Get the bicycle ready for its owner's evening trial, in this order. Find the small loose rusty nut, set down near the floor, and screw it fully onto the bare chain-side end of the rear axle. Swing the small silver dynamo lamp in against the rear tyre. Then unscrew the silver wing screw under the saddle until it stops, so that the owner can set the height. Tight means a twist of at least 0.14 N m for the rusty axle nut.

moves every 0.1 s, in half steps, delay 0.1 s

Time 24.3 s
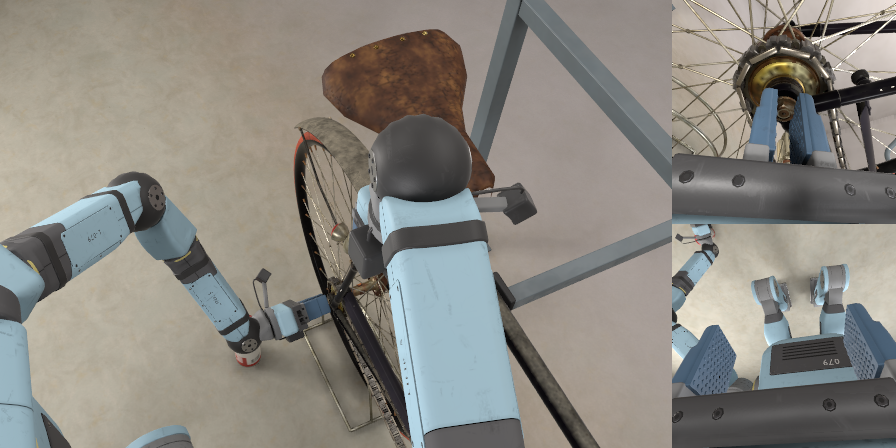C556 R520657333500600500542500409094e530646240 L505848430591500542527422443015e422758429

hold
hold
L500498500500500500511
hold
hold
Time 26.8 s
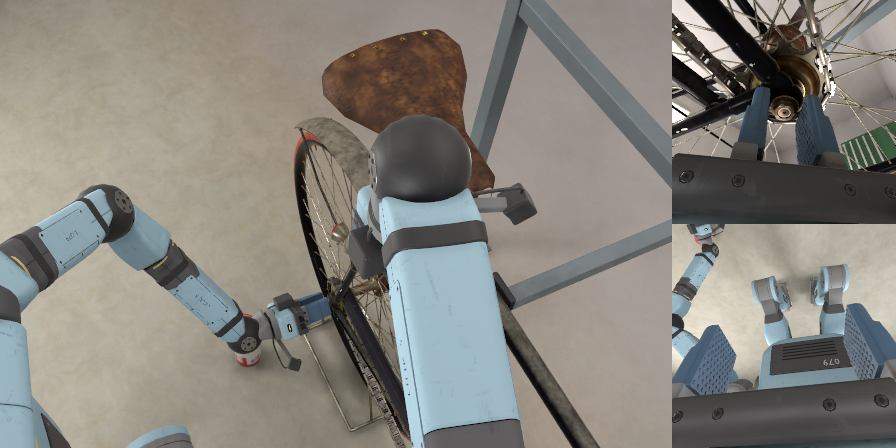C556 R520657333500600500542500409094e530646240 L505848430591500542470570565026e407766429

L500500500405500457500e488506498
L500500500405500457500
L500500500405500455500
L498502499405500455500e491508495
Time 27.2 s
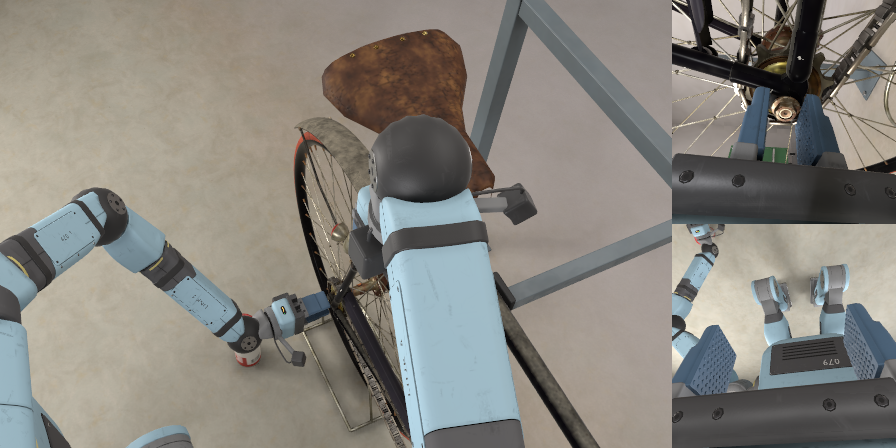C556 R520657333500600500542500409094e530646240 L505848430591501542500600499026e404768428

L500500500405500455500
L500500500405500455500
L500500500405500457500e490506497
L500498500408500458500
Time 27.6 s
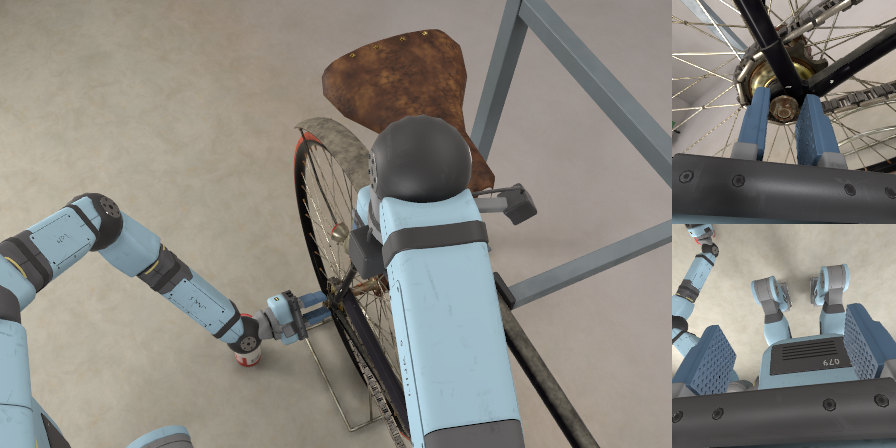C556 R520657333500600500542500409094e530646240 L505848430591500542530569434026e402770427

L500500500423500465500
L500502500443500474500
L500500500469500486500
hold
